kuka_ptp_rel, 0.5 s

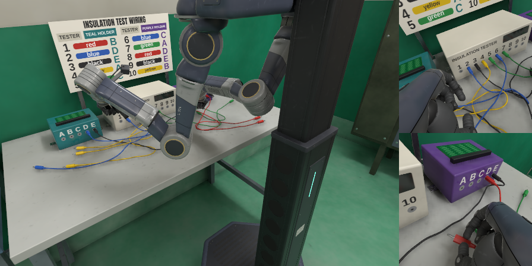R joints 87 -51 -84 87 -77 -49 80, 489 -21 34, 33 24 -91, 53 -85 -3, 1, tips 18 34 107, 19 56 109, 6 44 67, -10 40 60, -21 40 54. L joints 49 20 -2 106 46 -110 -21, 401 335 153, -4 -41 -91, -100 9 0, 12, tips 17 -28 107, 17 -66 108, 6 -43 74, -10 -40 66, -21 -39 60. Torso joints 662. Base. Camera -416 595 532, 70 -51 -50, -61 -79 -3

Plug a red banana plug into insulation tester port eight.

R: PTP_REL {A1 16.86, A2 -11.02, A3 -15.79, A4 -28.38, A5 -11.10, A6 -22.76, A7 42.76}
R: GRIP(0.0)
R: SET_thumb({thumb_x 0.4, thumb_y 1.3, thumb_z -1.3})
R: SET_index({index_x 0.4, index_y -1.9, index_z -0.9})
R: SET_middle({middle_x 0.1, middle_y 1.1, middle_z -3.2})
R: SET_ring({ring_x 0.2, ring_y 1.6, ring_z -3.8})
R: SET_little({little_x -0.5, little_y 1.3, little_z -2.2})
L: PTP_REL {A1 -0.06, A2 -0.03, A3 -0.03, A4 0.28, A5 0.00, A6 -0.09, A7 0.20}
L: GRIP(12.2)
